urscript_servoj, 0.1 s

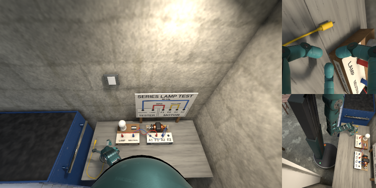R joints -44 -5 80 20 -48 71, 373 234 46, 65 3 -76, 52 -74 42, 28, tips 0 -22 136, 19 11 137, -19 11 136. Torso joints 841. Base. Camera 109 1 955, 67 1 -74, 1 -100 0
servoj([-0.7666, -0.0843, 1.3937, 0.3436, -0.8385, 1.2340])
rq_move(207)
set_thumb([0.000, -0.022, 0.136])
set_index([0.019, 0.011, 0.137])
set_middle([-0.019, 0.011, 0.136])
set_torso([0.841])
set_base([0.000, 0.000, 0.0000])

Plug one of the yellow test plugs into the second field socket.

servoj([-0.8023, -0.0187, 1.2771, 0.3765, -0.7100, 1.3686])
set_thumb([0.000, -0.022, 0.137])
set_middle([-0.019, 0.012, 0.136])
